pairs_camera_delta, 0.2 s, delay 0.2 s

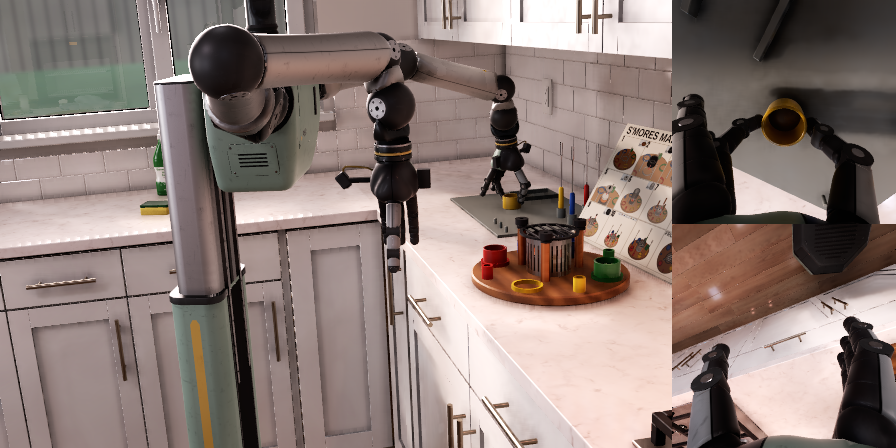R 101 40 1312, 6 97 25, 15 -26 95, 126, tips 0 -75 145, 23 74 147, 0 74 147, -23 74 147. L 492 -78 2246, 17 92 36, 58 20 -79, 44, tips 0 32 145, 23 -91 138, 0 -30 146, -23 -90 139. Base. Camera 573, -7 -96 -26

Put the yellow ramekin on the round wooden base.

R: position x=+0 y=+0 z=+0 thumb thumb_x=+0 thumb_y=+0 thumb_z=+0 index index_x=+0 index_y=+0 index_z=+0 middle middle_x=+0 middle_y=+0 middle_z=+0 ring ring_x=+0 ring_y=+0 ring_z=+0 | L: position x=-15 y=-4 z=-45 rotation rx=+0.0 ry=-0.3 rz=+0.0 grip=-15 thumb thumb_x=+0 thumb_y=-17 thumb_z=-4 index index_x=+0 index_y=+4 index_z=+2 middle middle_x=+0 middle_y=+25 middle_z=-7 ring ring_x=+0 ring_y=+7 ring_z=+4 | base forward=+0 left=+0 turn_left=+0.0
